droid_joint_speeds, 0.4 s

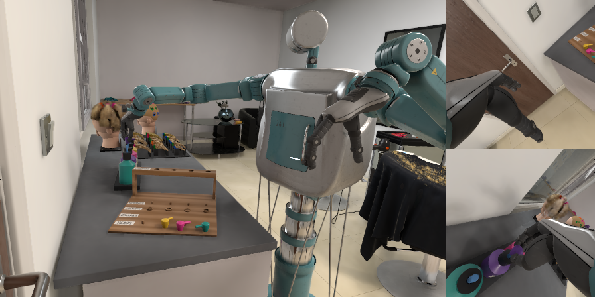R joints 73 63 -69 78 43 -92 96, 514 -567 192, 3 0 -100, 12 -99 0, 15, tips 16 33 124, 24 64 125, 6 62 125. L joints 40 69 -4 117 77 -91 15, 438 380 339, 0 0 -100, -97 26 0, 96, tips 15 12 123, 21 -106 124, 4 -106 125. Torso joints 364. Base. Camera 928 679 476, -58 -78 -24, -81 59 6

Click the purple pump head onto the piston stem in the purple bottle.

[0.01, 0.01, 0.01, 0.01, 0.00, -0.01, -0.01, 1.00, 0.000, 0.000, 0.000, 0.000, 0.000, 0.000, 0.000, 0.000, 0.000, -0.01, 0.00, 0.00, 0.00, 0.00, 0.00, 0.00, 0.00, 0.000, 0.000, 0.000, 0.000, 0.000, 0.000, 0.000, 0.000, 0.000, 0.001, 0.000, 0.000, 0.000]
